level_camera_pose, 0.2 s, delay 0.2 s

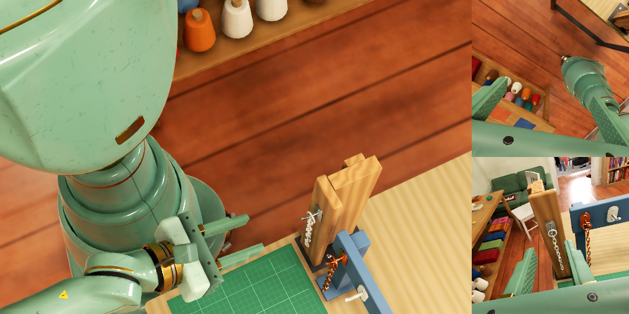R 10 1016 315, 85 34 41, 44 1 -90, 38. L 219 885 720, 0 100 0, -69 0 -72, 110. Base. Camera 1306, -1 92 40, 100 1 0
R502754329585534541544501410038 L555721430500600500431500428110 B500500500

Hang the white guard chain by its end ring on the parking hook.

done
